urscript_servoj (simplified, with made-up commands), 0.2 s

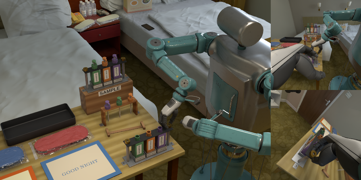R joints 99 18 -106 121 46 -85 106, 432 -16 139, 1 0 -100, 100 7 1, 13, tips 7 32 123, 25 62 125, 6 59 124. L joints 83 60 -73 104 130 -68 -11, 398 162 250, -55 -33 -77, -50 87 -1, 58, tips 15 -10 124, 24 -83 125, 7 -83 125. Torso joints 287. Base. Camera 1083 1097 1220, -33 -76 -56, -92 40 -1
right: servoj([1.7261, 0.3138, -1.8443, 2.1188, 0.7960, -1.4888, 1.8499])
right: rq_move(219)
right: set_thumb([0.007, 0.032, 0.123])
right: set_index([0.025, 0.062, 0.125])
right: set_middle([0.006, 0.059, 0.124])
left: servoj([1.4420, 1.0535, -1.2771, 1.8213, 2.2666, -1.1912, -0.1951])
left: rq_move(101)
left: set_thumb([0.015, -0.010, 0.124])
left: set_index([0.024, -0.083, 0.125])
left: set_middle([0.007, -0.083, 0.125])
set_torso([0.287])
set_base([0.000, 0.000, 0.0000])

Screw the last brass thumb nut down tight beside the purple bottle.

right: servoj([1.7266, 0.2993, -1.8395, 2.1084, 0.8026, -1.5017, 1.8597])
right: rq_move(255)
right: set_thumb([0.022, 0.047, 0.119])
right: set_index([0.022, 0.054, 0.122])
right: set_middle([0.005, 0.056, 0.122])
left: servoj([1.4403, 1.0556, -1.2763, 1.8197, 2.2689, -1.1921, -0.1992])
left: rq_move(100)
left: set_index([0.024, -0.084, 0.125])
left: set_middle([0.007, -0.084, 0.126])
set_base([0.000, 0.000, 0.0002])
